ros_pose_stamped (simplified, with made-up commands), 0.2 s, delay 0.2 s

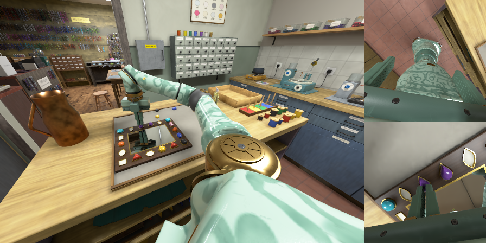R 468 -466 1117, 0 0 -100, -88 -48 0, 5. L 337 90 1392, 0 0 -100, 0 -100 0, 110. Base. Head -68 32. Camera 90 -83 1427, 33 -79 -52, -92 -38 0
right_pose: {position: {x: 0.4676, y: -0.4663, z: 1.1166}, orientation: {x: -0.861, y: 0.509, z: -0.001, w: 0.000}}
right_gripper: {position: 0.0045}
left_pose: {position: {x: 0.3370, y: 0.0898, z: 1.3917}, orientation: {x: 1.000, y: 0.001, z: -0.001, w: 0.001}}
left_gripper: {position: 0.1100}
base: {forward: 0.0000, left: 0.0000, turn_left: 0.000}
head: {pan: -1.179, tilt: 0.550}

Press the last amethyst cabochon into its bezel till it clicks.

right_pose: {position: {x: 0.4690, y: -0.4678, z: 1.1147}, orientation: {x: -0.860, y: 0.510, z: -0.001, w: 0.000}}
right_gripper: {position: 0.0000}
left_pose: {position: {x: 0.3371, y: 0.0899, z: 1.3917}, orientation: {x: 1.000, y: 0.001, z: -0.001, w: 0.001}}
base: {forward: 0.0000, left: -0.0001, turn_left: 0.000}
head: {pan: -1.177, tilt: 0.550}
